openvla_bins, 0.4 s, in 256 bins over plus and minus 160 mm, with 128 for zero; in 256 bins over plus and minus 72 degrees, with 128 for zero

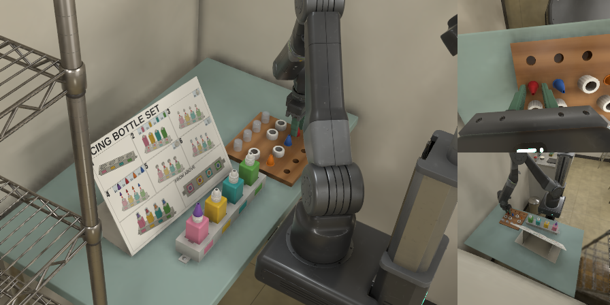R 211 -73 1944, -7 75 65, -53 53 -66, 32. Base. Camera 1242, 6 -75 -65

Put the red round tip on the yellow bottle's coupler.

128 131 131 128 128 128 75 128 128 128
